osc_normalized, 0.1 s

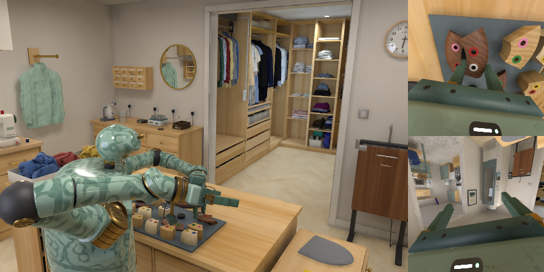R 401 -355 1296, 96 6 -29, -12 97 -21, 110. L 468 256 930, 1 0 -100, -83 -56 -1, 42. Base. Camera 151 -1141 1671, 23 95 -23, 97 -23 1

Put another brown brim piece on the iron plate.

[0.000, 0.000, 0.000, 0.000, 0.000, 0.000, -1.00, 0.005, 0.151, 0.050, 0.000, -0.001, 0.174, 0.44, 0.000, 0.000, 0.000]
